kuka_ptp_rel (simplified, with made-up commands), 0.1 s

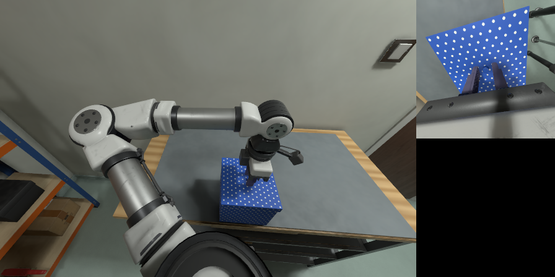R joints -52 105 70 139 65 93 1, 512 -103 177, 0 2 -100, -100 1 0, 28. Torso joints 610. Base. Camera 252 6 586, 72 6 -69, 8 -100 0

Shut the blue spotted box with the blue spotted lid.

PTP_REL {A1 -0.03, A2 0.81, A3 -2.04, A4 -1.21, A5 -2.00, A6 1.15, A7 0.43}
GRIP(67.6)
